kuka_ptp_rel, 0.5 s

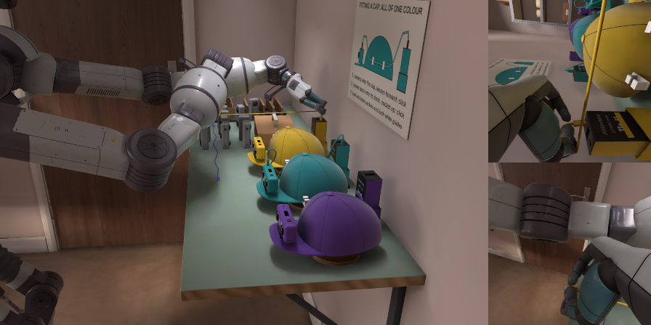R joints 99 -1 -62 80 95 -82 -8, 588 324 167, -43 0 -90, -1 100 0, 0, tips 25 44 134, 27 70 136, 9 56 79. L joints 101 30 -43 39 112 -59 -124, 1081 305 174, 79 -20 -58, 9 97 -21, 0, tips 24 -44 133, 27 -73 136, 9 -55 93. Torso joints 403. Base. Camera 669 -1065 573, 9 92 -39, 100 -9 0

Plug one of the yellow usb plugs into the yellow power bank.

R: GRIP(0.3)
R: SET_thumb({thumb_x -1.5, thumb_y -6.0, thumb_z 4.0})
R: SET_index({index_x -0.9, index_y 5.4, index_z 3.6})
R: SET_middle({middle_x 0.0, middle_y 0.2, middle_z -1.2})
L: SET_thumb({thumb_x 0.6, thumb_y -4.3, thumb_z 0.0})
L: SET_index({index_x 1.4, index_y 6.9, index_z -0.1})
